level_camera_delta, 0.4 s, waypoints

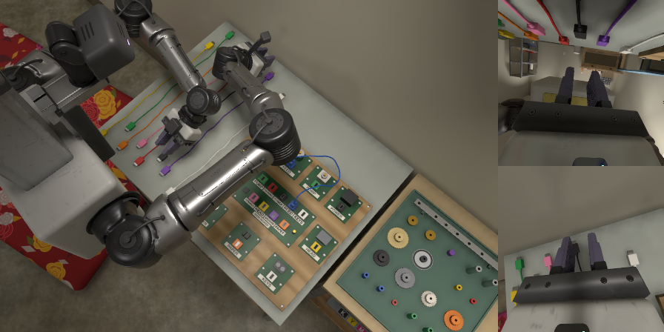R 63 1097 757, 65 56 51, 62 0 -78, 25. L -222 1105 467, -66 56 -51, 61 0 -79, 25. Base. Camera 1185, 1 94 35, 100 -1 0

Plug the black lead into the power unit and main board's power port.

R491540521512483487500 L485533503489483514500 B500500500
